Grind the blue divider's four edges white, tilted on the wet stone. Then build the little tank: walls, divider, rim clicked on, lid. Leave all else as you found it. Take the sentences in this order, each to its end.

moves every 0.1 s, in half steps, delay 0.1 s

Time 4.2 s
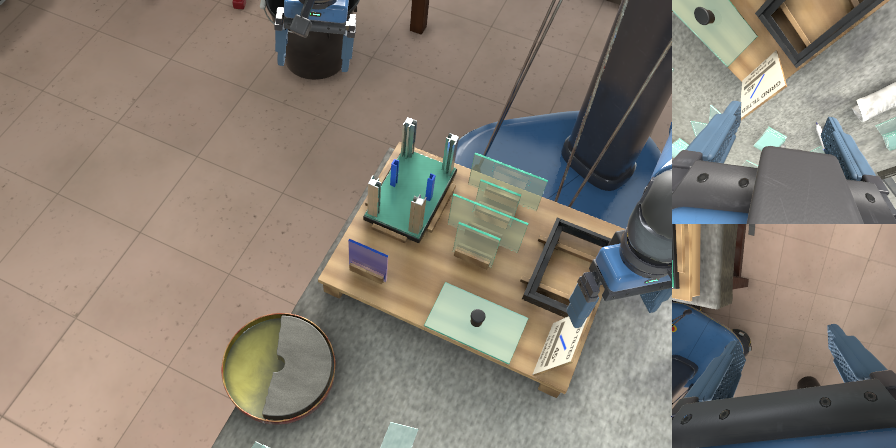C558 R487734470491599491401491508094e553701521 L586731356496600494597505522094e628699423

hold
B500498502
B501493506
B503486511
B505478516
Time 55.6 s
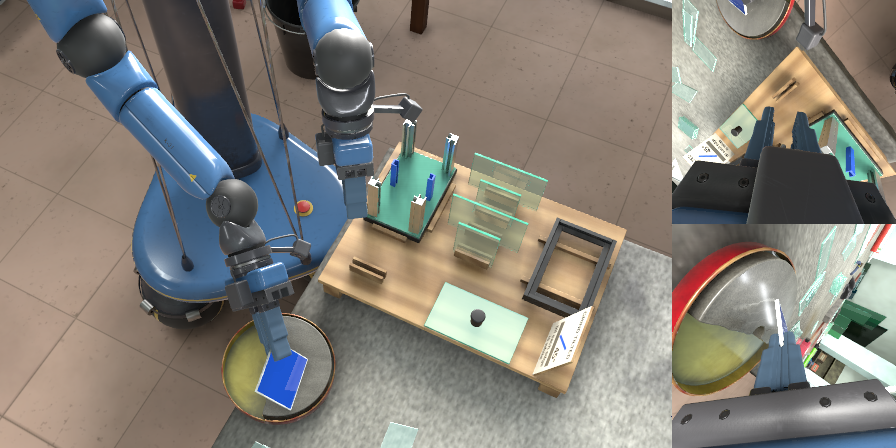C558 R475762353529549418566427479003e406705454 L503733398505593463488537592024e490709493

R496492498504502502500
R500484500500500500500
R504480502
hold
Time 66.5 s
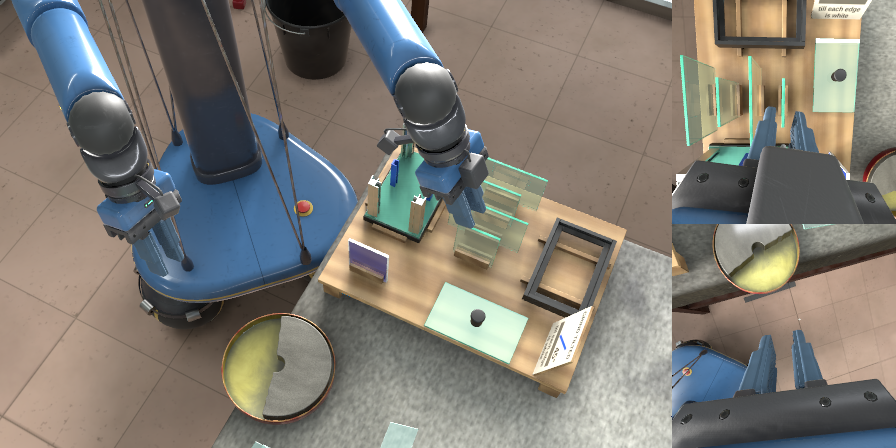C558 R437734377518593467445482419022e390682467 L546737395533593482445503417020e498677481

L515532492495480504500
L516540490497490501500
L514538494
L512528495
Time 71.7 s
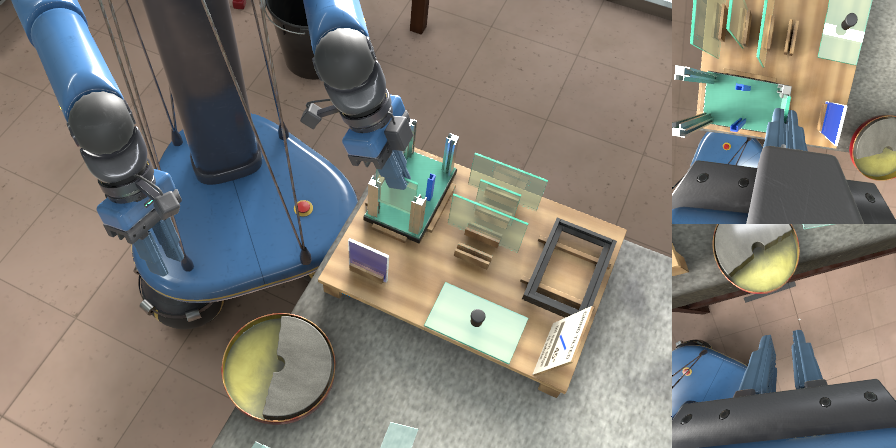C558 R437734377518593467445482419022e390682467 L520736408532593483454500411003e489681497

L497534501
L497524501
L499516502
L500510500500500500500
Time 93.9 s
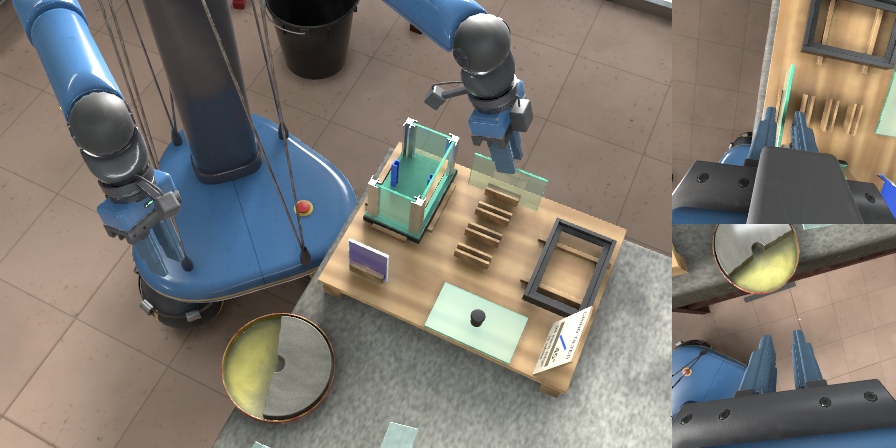C558 R437734377518593467445482419022e390682467 L564744422529594484454499411020e498681495

L506522496
L501510498
hold
L500498500
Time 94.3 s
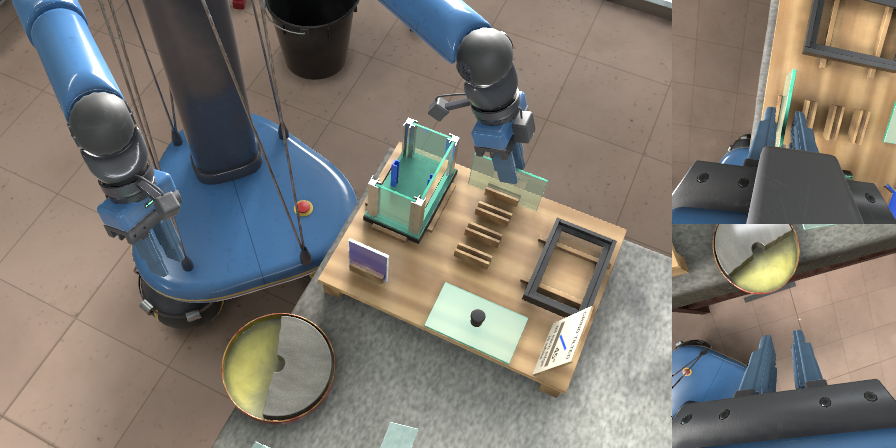C558 R437734377518593467445482419022e390682467 L565747422530594484454499411020e499680494

hold
hold
L500500500500500500480
hold
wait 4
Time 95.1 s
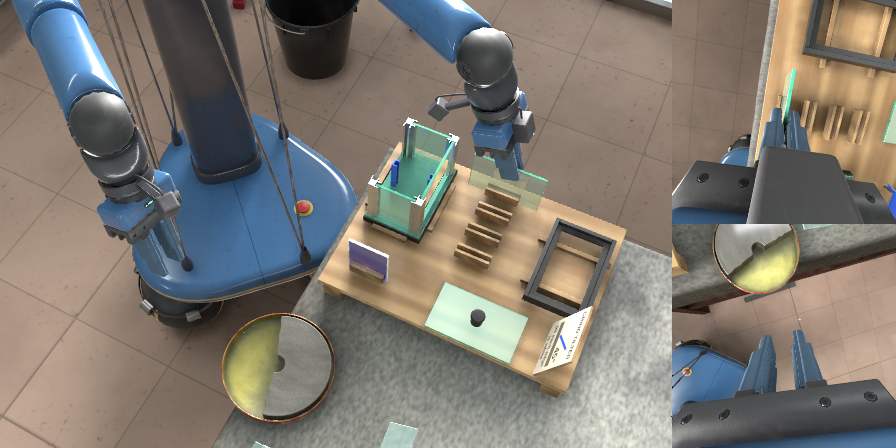C558 R437734377518593467445482419022e390682467 L565747422530594484454499411003e499680494

hold
hold
hold
L500480500
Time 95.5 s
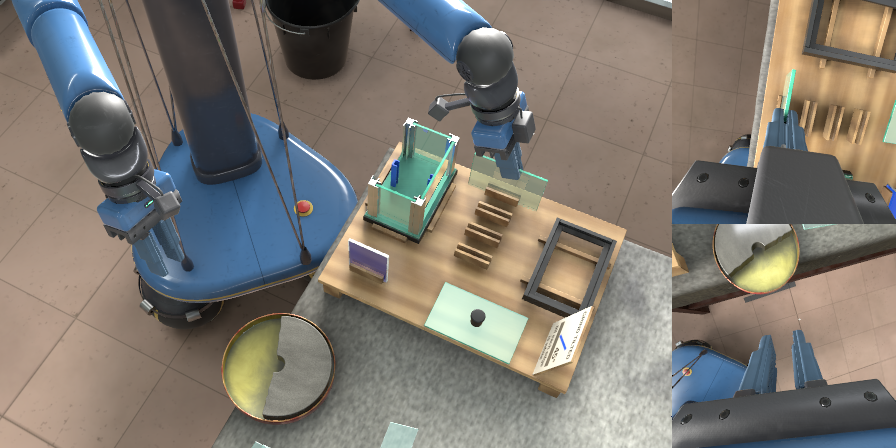C558 R437734377518593467445482419022e390682467 L565747422530594484454499411003e499680494

L497460501500502500500
L493450501500512500500
L487448500500524500500
L482446500502532501500
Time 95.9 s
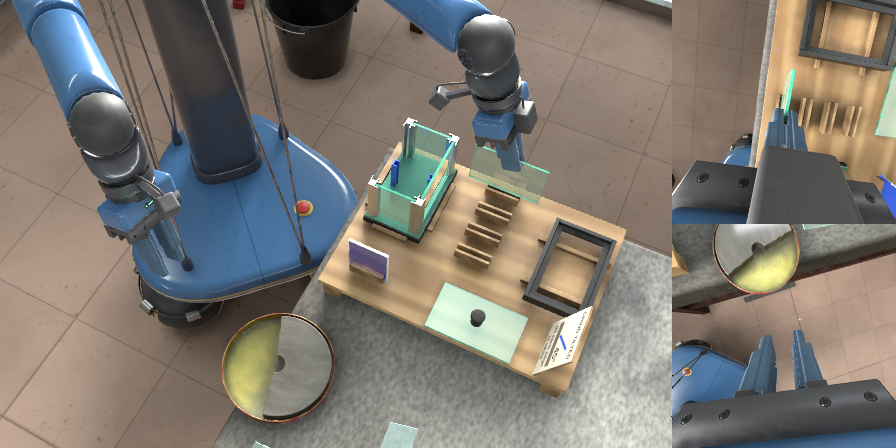C558 R437734377518593467445482419022e390682467 L564738422528594482448499415003e498681496

L479446501503536499500
L479448501502538501500
L479450501502538501500
L478454500502536501500
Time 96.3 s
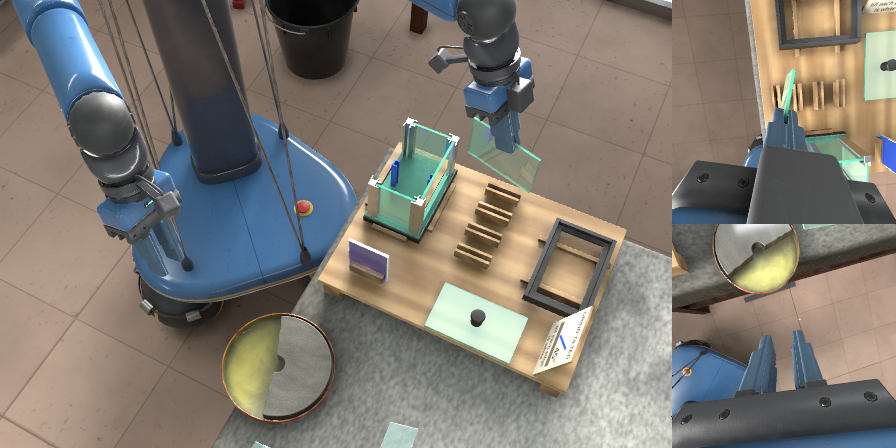C558 R437734377518593467445482419022e390682467 L559726422522594476427500432003e496681498

L475458501502536501500
L470464502502536501500
L465470502500536500500
L460476504500536500500
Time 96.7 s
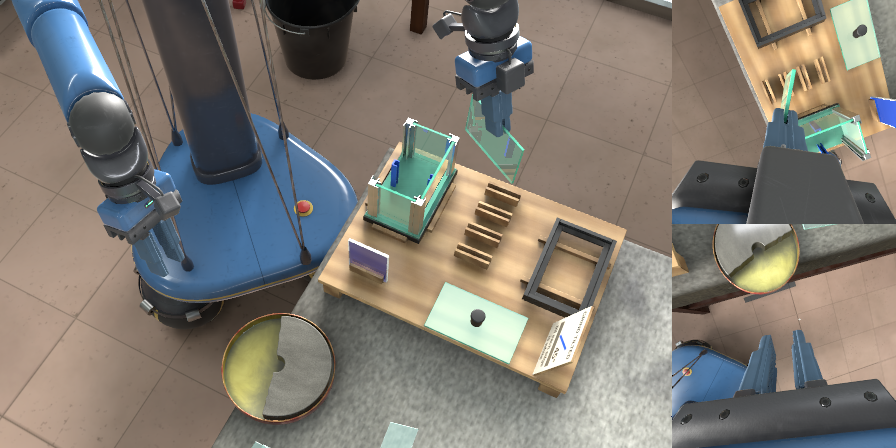C558 R437734377518593467445482419022e390682467 L552717422514595471409500458003e495681499

L457482505503536499500
L455488504503536499500
L451494504502538501500
L447498507502538501500
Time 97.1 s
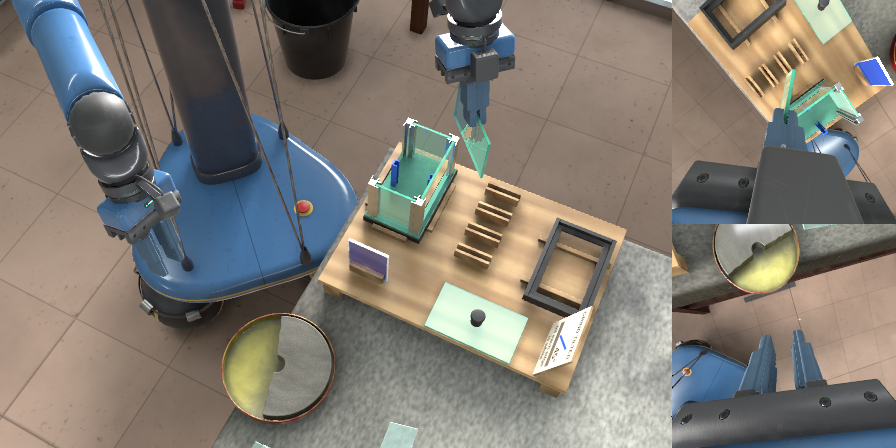C558 R437734377518593467445482419022e390682467 L542714423505595470401501486003e493682502

L448496505502536501500
L450496506502536501500
L449498507502536501500
L447498507502536501500
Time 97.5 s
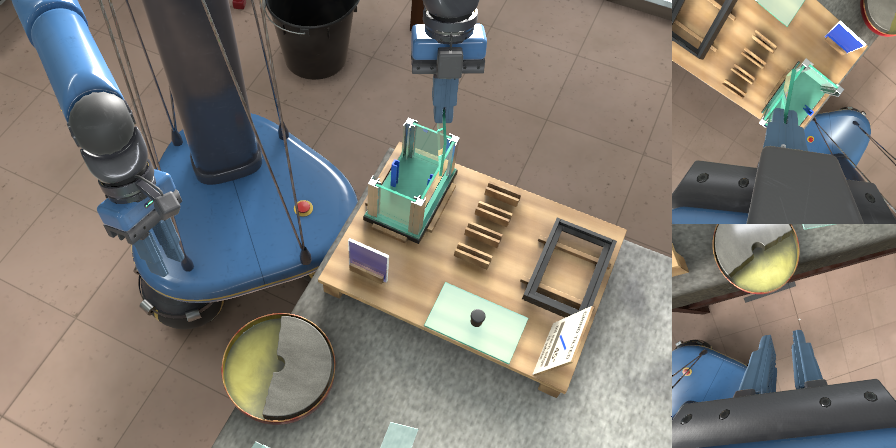C558 R437734377518593467445482419022e390682467 L532714424498596470401501510003e490682505

L450496506502538501500
L452496507502536501500
L454498506502532501500
L464498504502524501500
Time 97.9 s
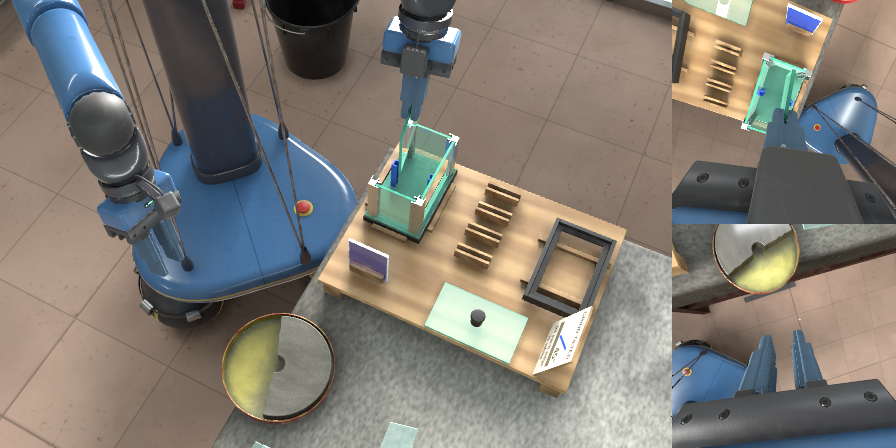C558 R437734377518593467445482419022e390682467 L521713425490596474407500537003e489682507

L478498504500516500500
hold
hold
hold
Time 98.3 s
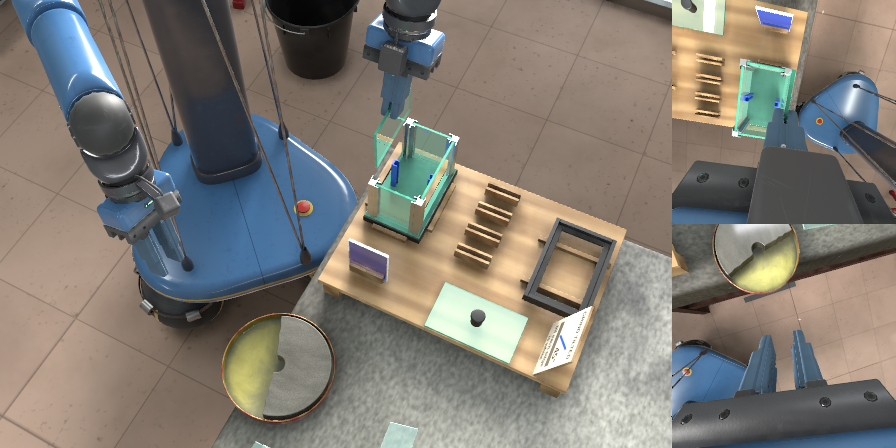C558 R437734377518593467445482419022e390682467 L517713426487596475411500547003e488682508

L499512502499502502500
L496526503499504502500
L496526503
L499520502
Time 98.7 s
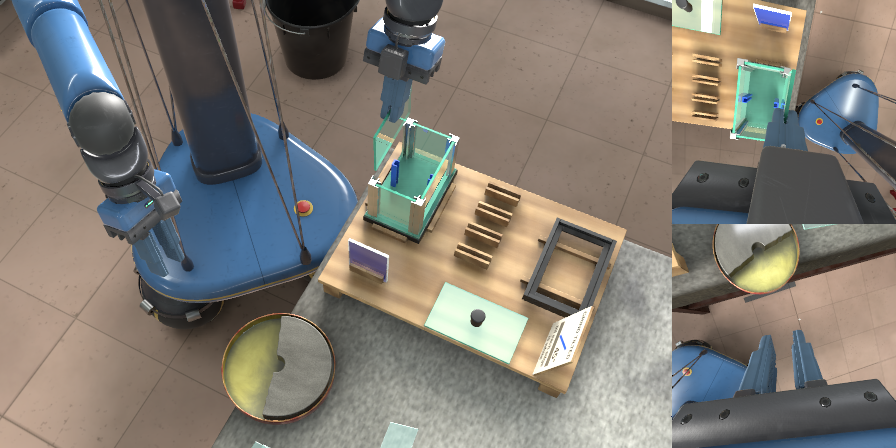C558 R437734377518593467445482419022e390682467 L516717426486596475412500548003e488682509

L500516500
L500512500
L499508497
L498506495
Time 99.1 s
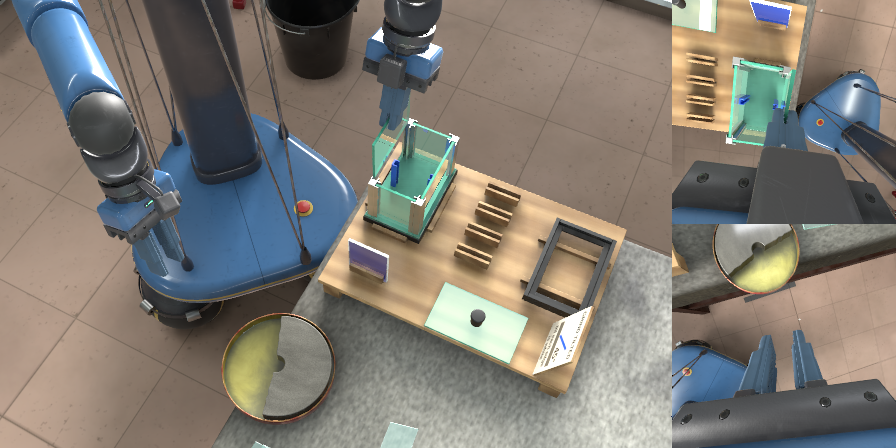C558 R437734377518593467445482419022e390682467 L516721426486596475412500548003e487682510

L497506496
L499508502499500502500
L500512504495500504500
L502518505495502504500
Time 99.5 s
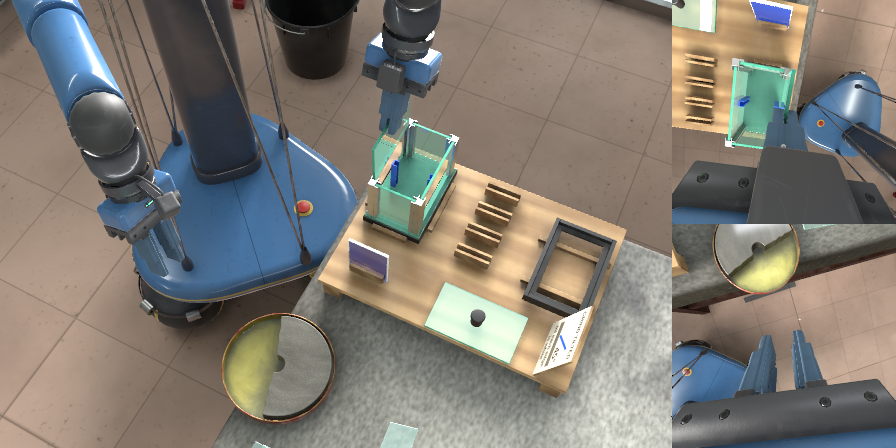C558 R437734377518593467445482419022e390682467 L516722426486595474412500548003e487682511

L501524507495502504500
L499530506495500504500
L498540504
L499548502
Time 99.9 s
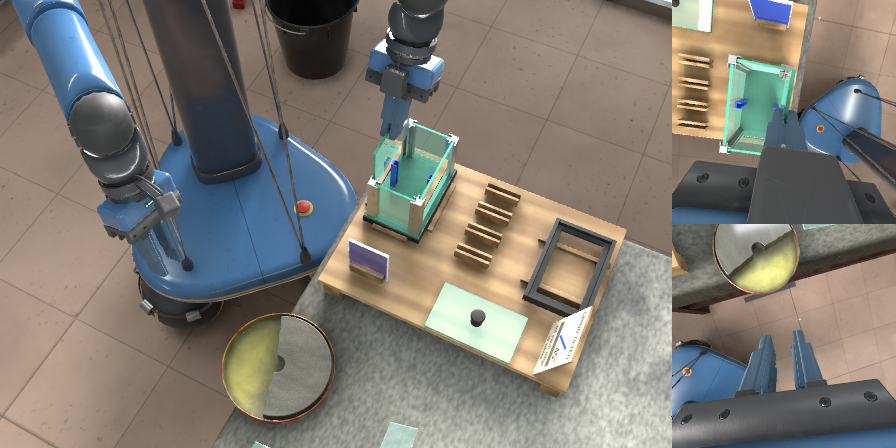C558 R437734377518593467445482419022e390682467 L516729427483594470412500548003e485682513

L499550502
L499546502
L499536502
L499524502
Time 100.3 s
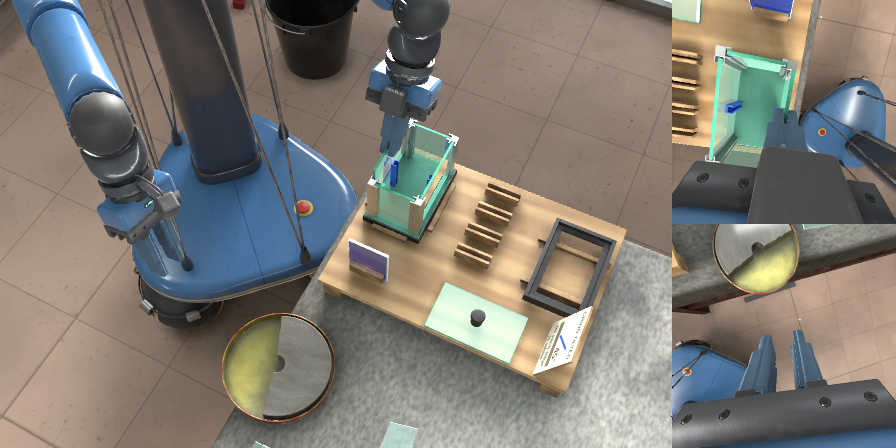C558 R437734377518593467445482419022e390682467 L517739427483594470412499548003e485682513

L499514502
L499510502
hold
hold
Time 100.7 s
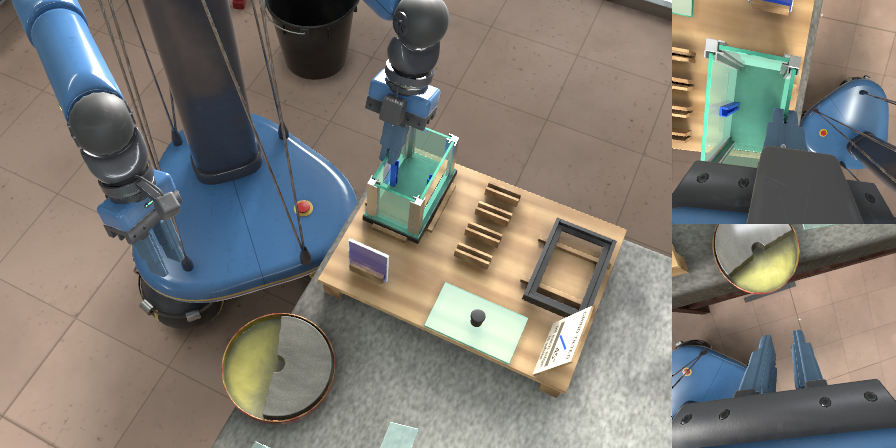C558 R437734377518593467445482419022e390682467 L517742427483594470412499548003e485682513

L498500499500502500517
hold
hold
L499500502
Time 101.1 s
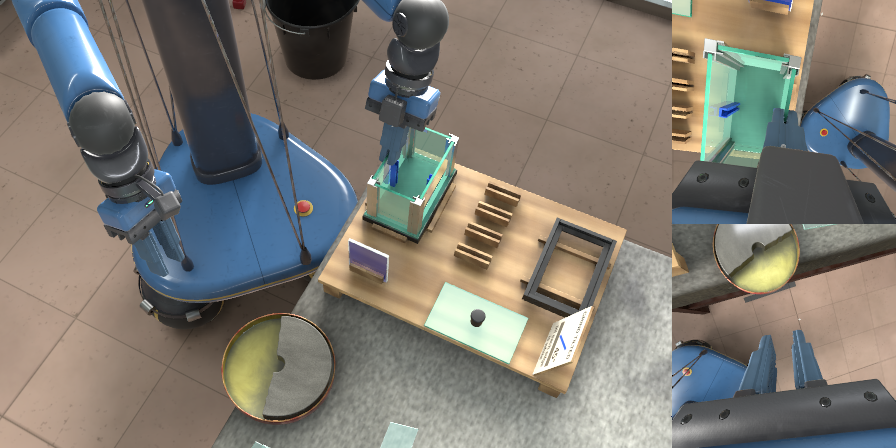C558 R437734377518593467445482419022e390682467 L516743427483594470412499548017e485682513

hold
hold
L502496501
L504480506
L506464510500498500500
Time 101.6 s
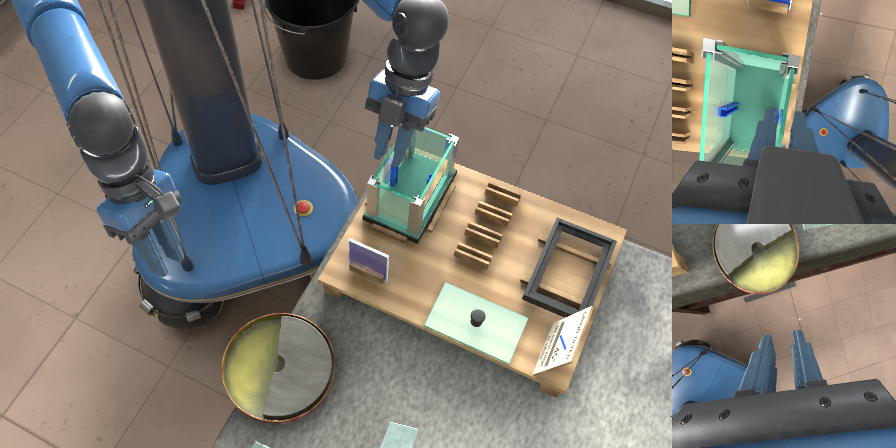C558 R437734377518593467445482419022e390682467 L517742427483594470413499549020e485682513

L504458502500488500500
L499462488500476500500
L494476477500470500500
L491488469500466500500
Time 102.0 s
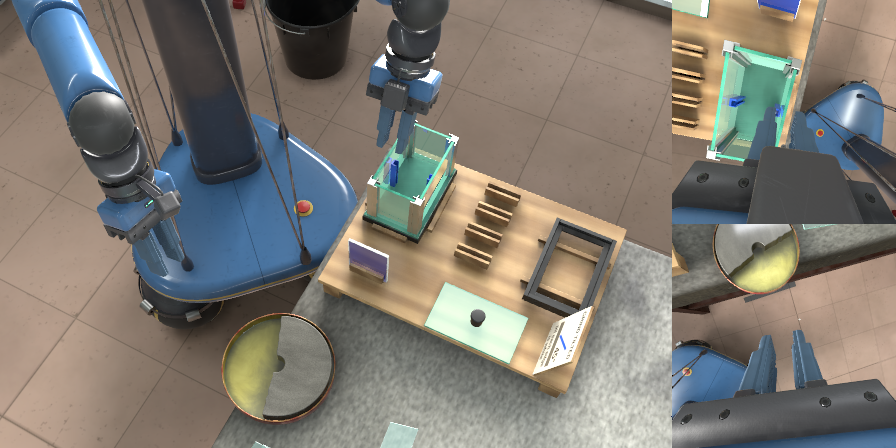C558 R437734377518593467445482419022e390682467 L517734426487594469407499537020e485682514

L491494466498464499500
L490496468498466499500
L490496468499466502500
L490496468499466502500
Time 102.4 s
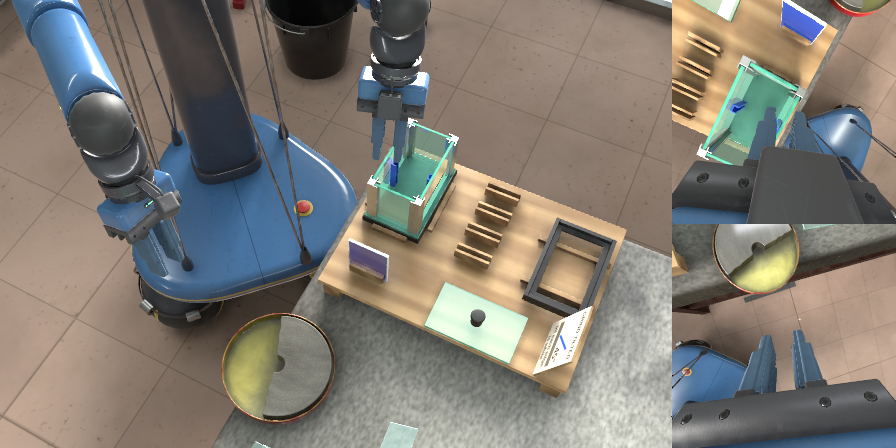C558 R437734377518593467445482419022e390682467 L515732418497594466400500508020e486682512

L491498470500466500500
L491498469500464500500
L490500468500464500500
L489502469500466500500
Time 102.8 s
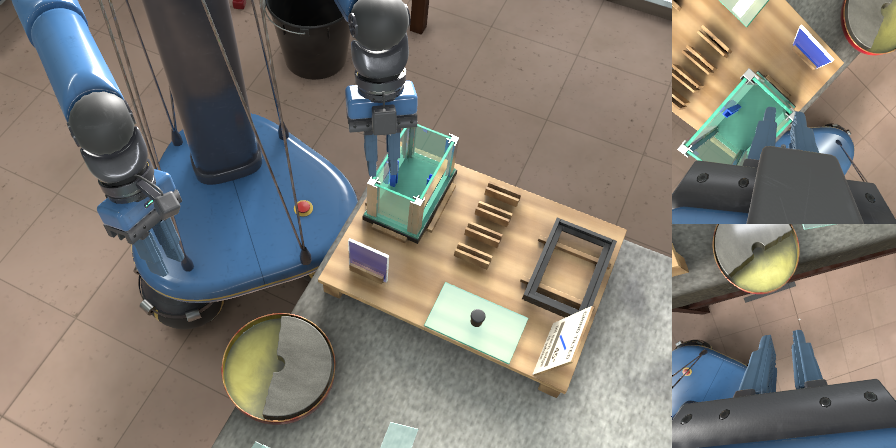C558 R437734377518593467445482419022e390682467 L513732412505594466401500485020e488682508

L491502470500466500500
L491502470498464499500
L491502470497464501500
L491504470499466502500
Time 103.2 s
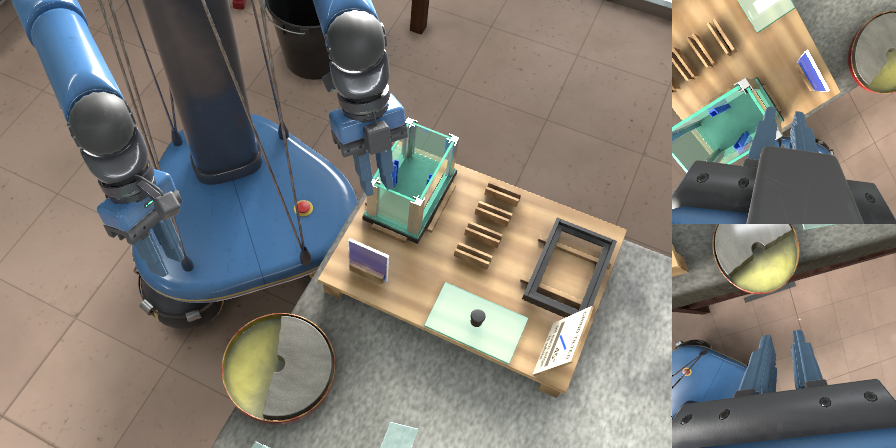C558 R437734377518593467445482419022e390682467 L510733405514594468409500459020e489682502

L489506469500466500500
L489506469500466500500
L490506472500466500500
L490508472500466500500
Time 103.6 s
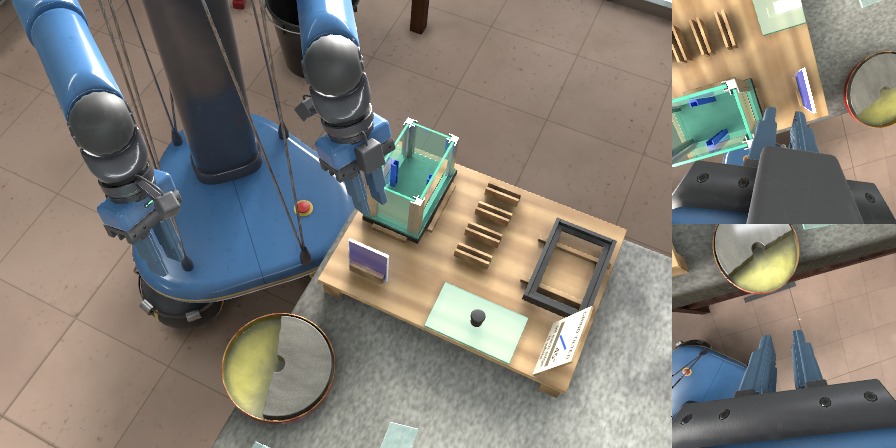C558 R437734377518593467445482419022e390682467 L508734399522594473423500436020e489681493

L488510471500466500500
L490512472500466500500
L492518471499466502500
L496524473499470502500
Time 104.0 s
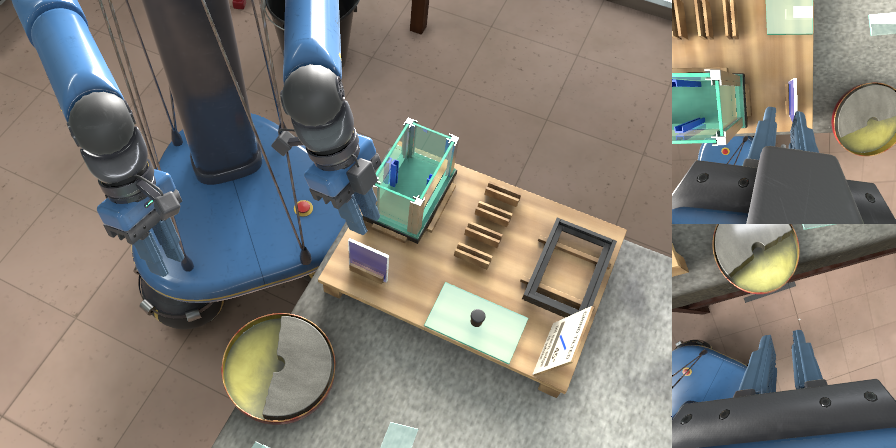C558 R437734377518593467445482419022e390682467 L506737392528594480442500418020e488678483

L504532479500482500500
L509540487500492500500
L511538492
L509528496
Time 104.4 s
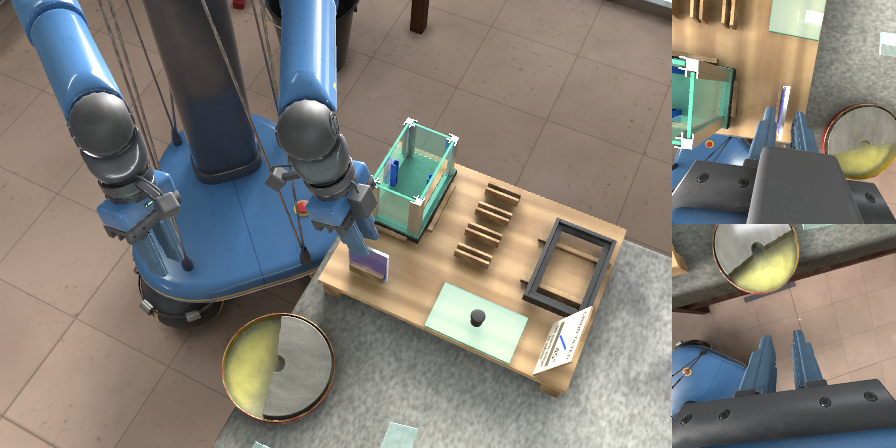C558 R437734377518593467445482419022e390682467 L507745388530594484453500412020e488676476

L505514498
hold
hold
hold
hold
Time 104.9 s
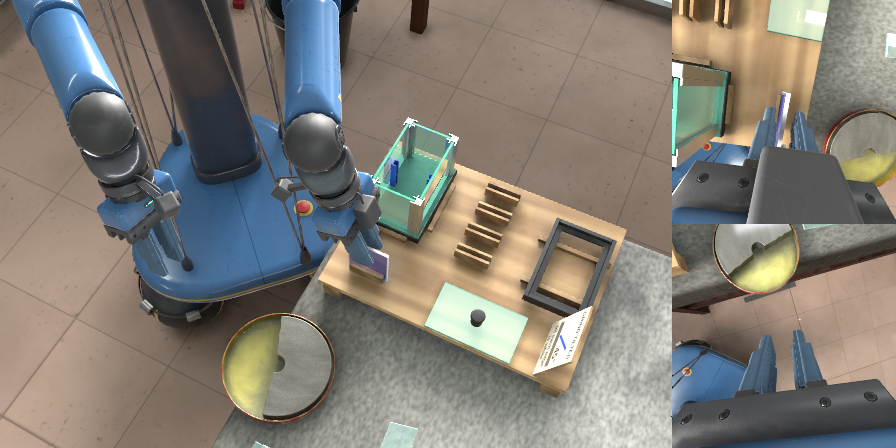C558 R437734377518593467445482419022e390682467 L508748388530594483453500412020e489676476

L500500500500500500480
hold
hold
hold
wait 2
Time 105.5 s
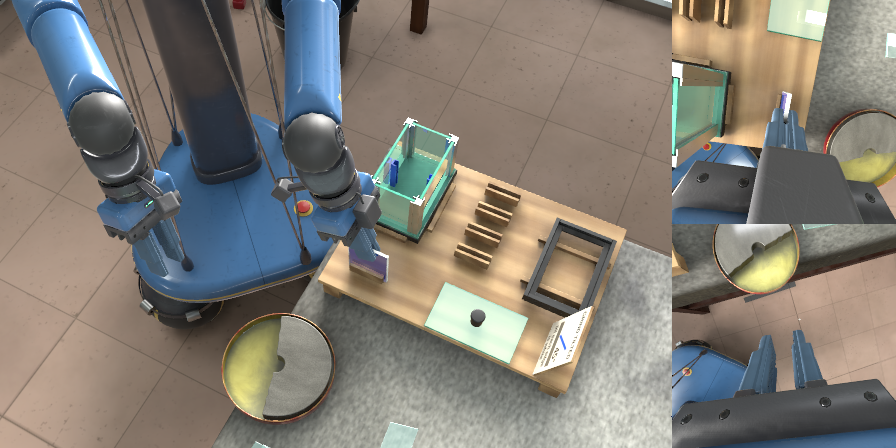C558 R437734377518593467445482419022e390682467 L508748388530594484453500412003e489676476

hold
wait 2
L498480499
L499460502
L503440508
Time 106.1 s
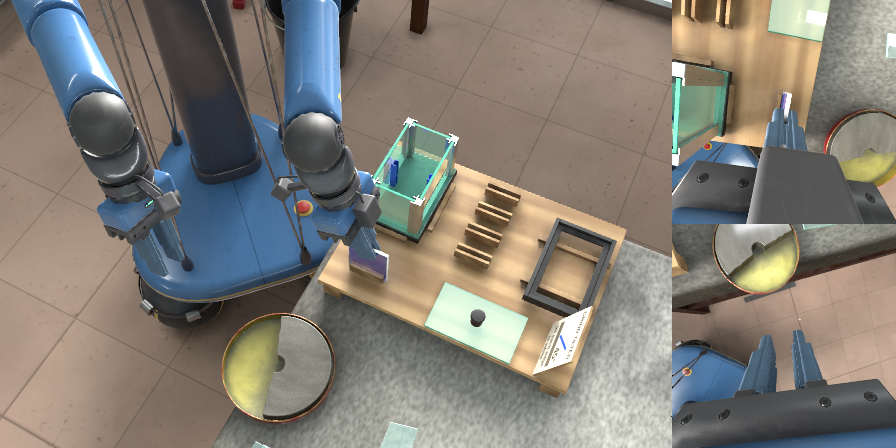C558 R437734377518593467445482419022e390682467 L508745388531594484453500412003e488676476

L509424518499500502500
L514412525503500504500
L518408532504500505500
L525420547504500505500
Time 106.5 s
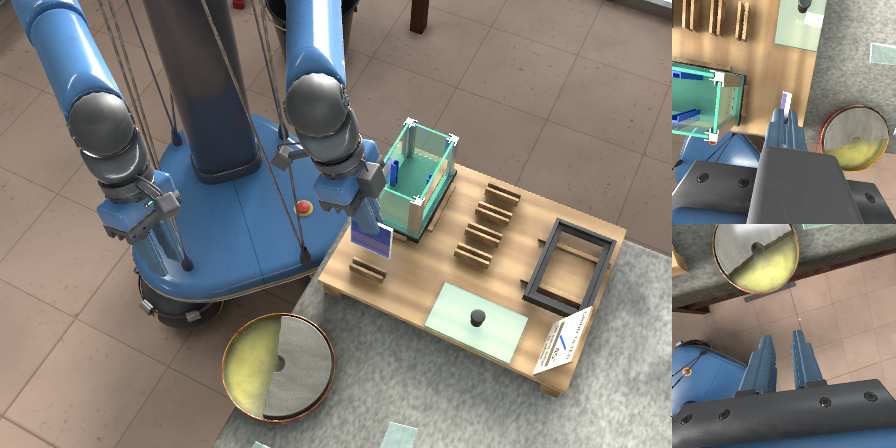C558 R437734377518593467445482419022e390682467 L510727392528594484452499412003e489678481

L535436563504500505500
L545460579504500505500
L549480588504500505500
L549492588503500504500
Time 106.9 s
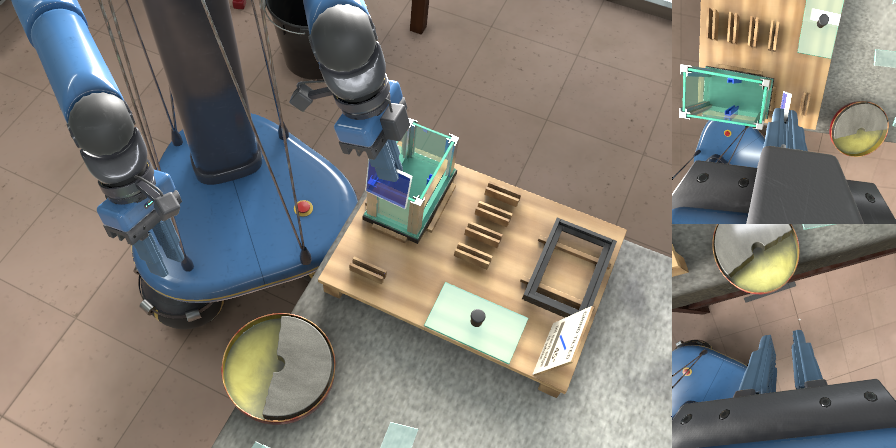C558 R437734377518593467445482419022e390682467 L520715409524596486452499412003e491681492

L544496581503500504500
L532498559
L520498535502500501500
L510500516
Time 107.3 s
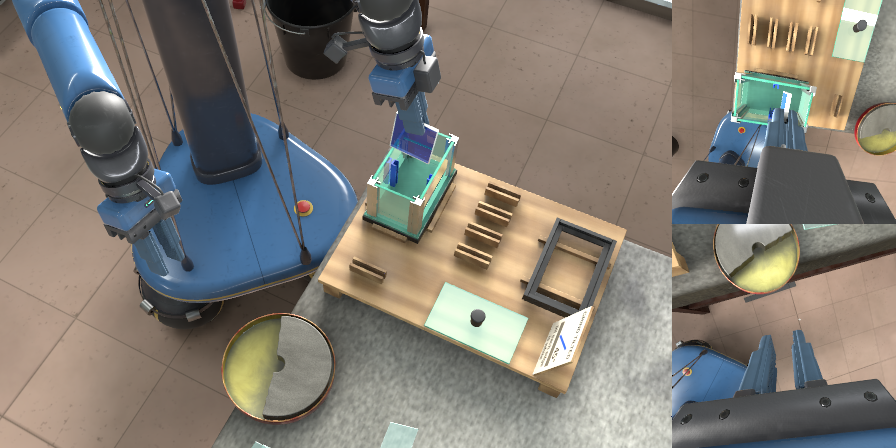C558 R437734377518593467445482419022e390682467 L526714422522597487452499412003e490682502

hold
hold
L500498500
L500502500
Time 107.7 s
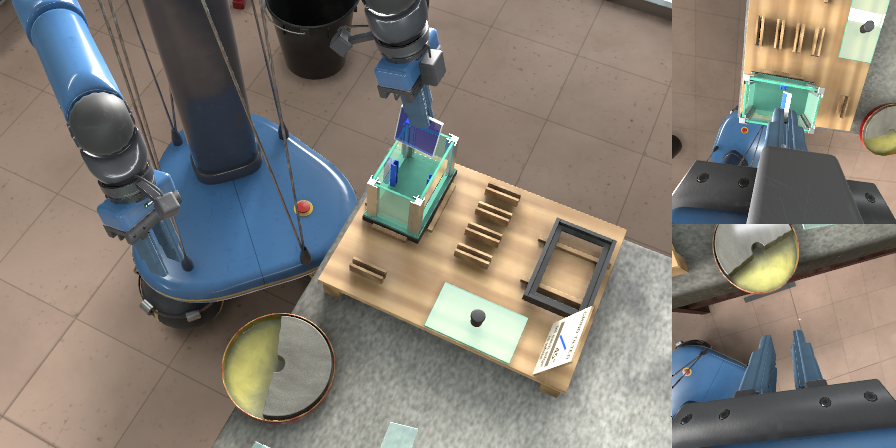C558 R437734377518593467445482419022e390682467 L527715423522597487452500412003e490682502

L500518500502498501500
L499536497504498502500
L499544497
L500544500
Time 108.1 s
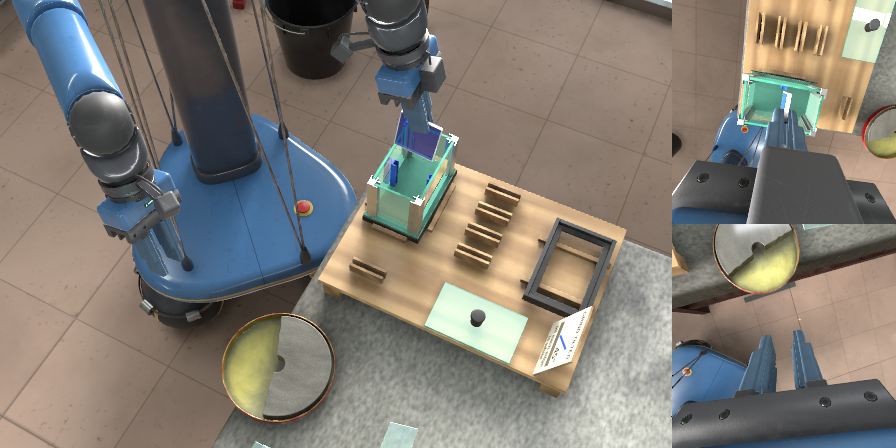C558 R437734377518593467445482419022e390682467 L527720422521597489453501412003e490682502

L499534502
L500522500
L500516500
L500512500
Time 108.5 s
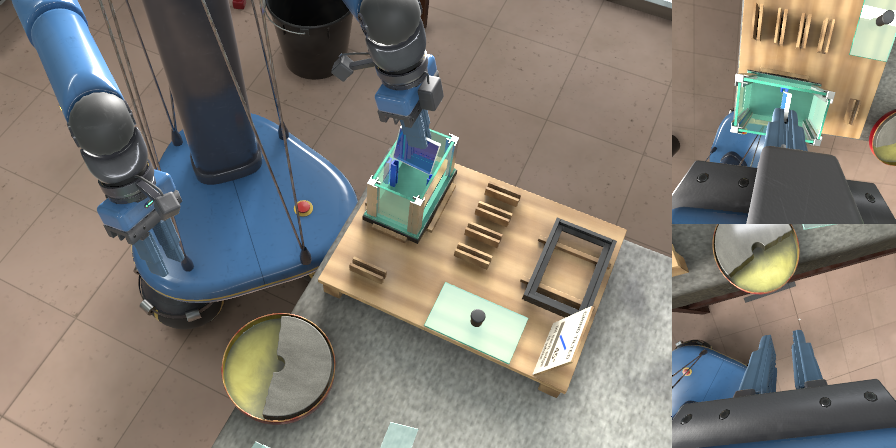C558 R437734377518593467445482419022e390682467 L527727422521597489453501412003e490682504

L503508499
L505506498
L503506499498500499500
L500508500497500496500
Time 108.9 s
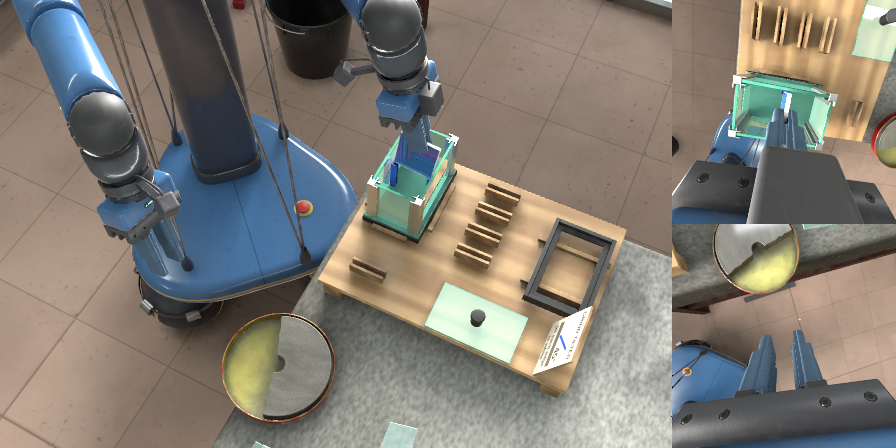C558 R437734377518593467445482419022e390682467 L528729422521597489453500412003e490682504

L496512503496500494500
L494516504496500491500
L491524504494500490500
L494530504494500490500
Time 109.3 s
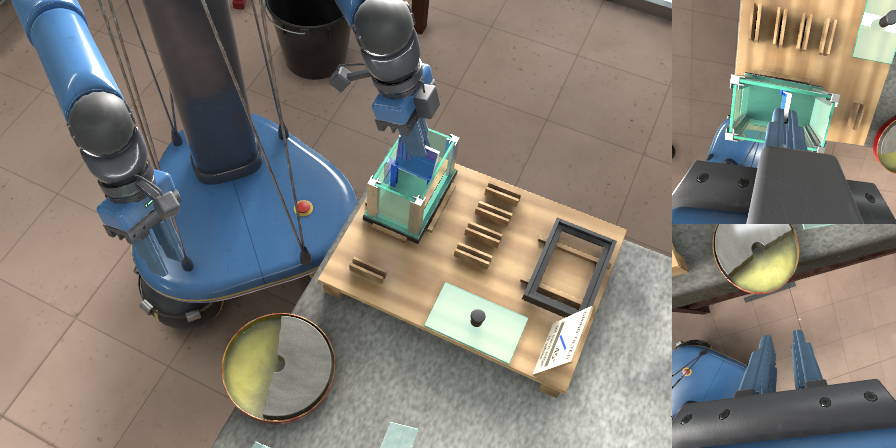C558 R437734377518593467445482419022e390682467 L527732423527595486453500412003e488682508

L496536503
L499538502
L500532500
L500524500
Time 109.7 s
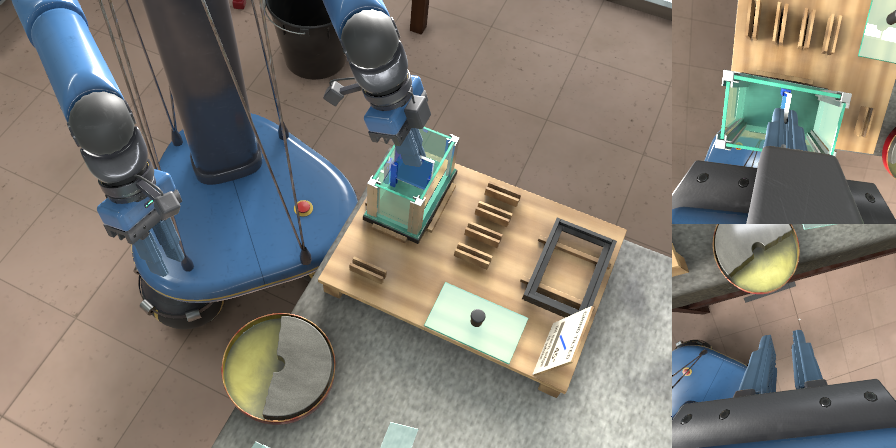C558 R437734377518593467445482419022e390682467 L526741423530594484453500412003e488682509

L500516500
L499510502
hold
hold
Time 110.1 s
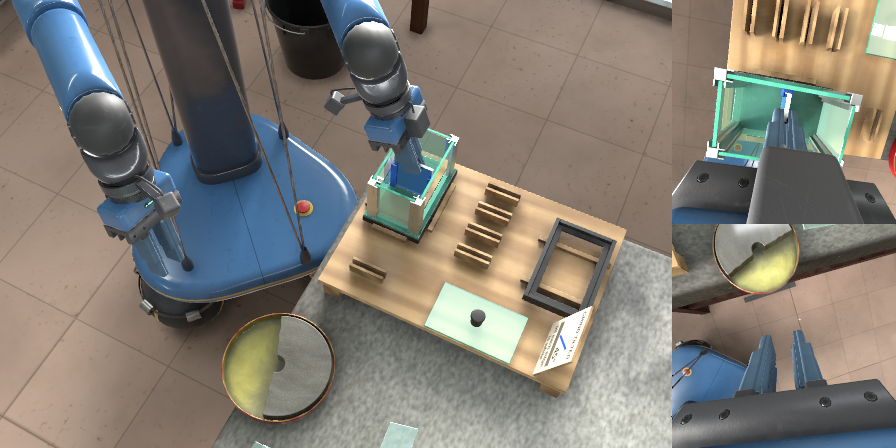C558 R437734377518593467445482419022e390682467 L526744423530594484453500412003e488682509

hold
L500500500502500501517
hold
hold
L499500502500500500500
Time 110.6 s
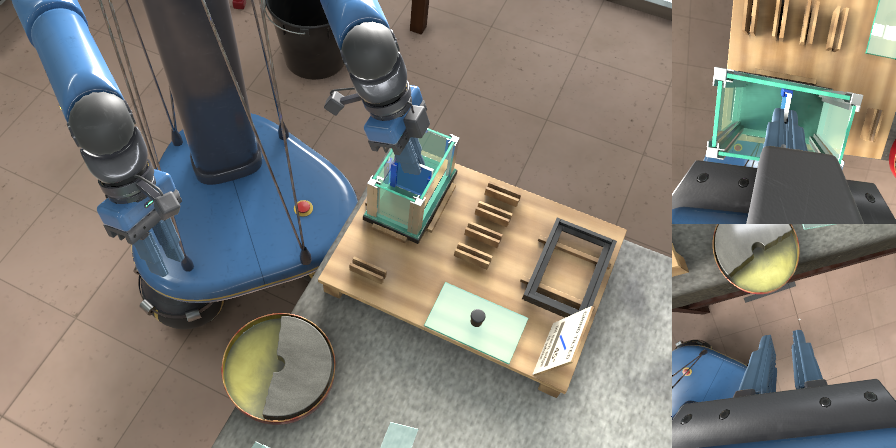C558 R437734377518593467445482419022e390682467 L526744423530594485453500412003e488682509

hold
hold
L497490501
L492472503
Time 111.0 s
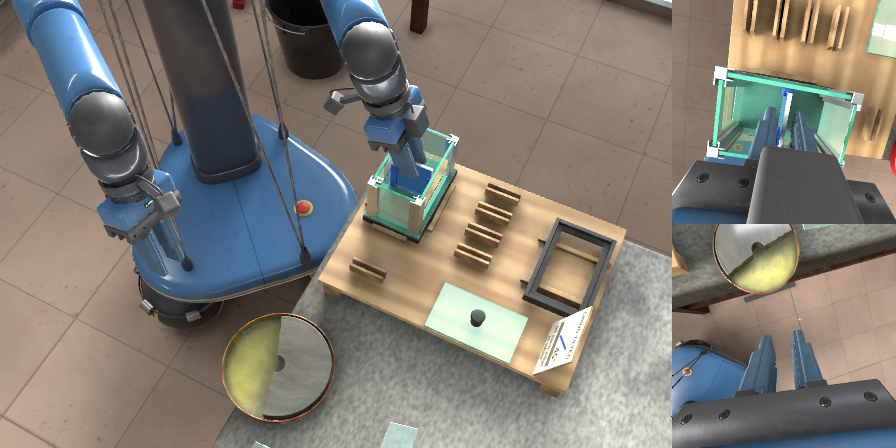C558 R437734377518593467445482419022e390682467 L526744423530594485453500412020e488682509

L486454506
L485440508
L489440508
L496454503
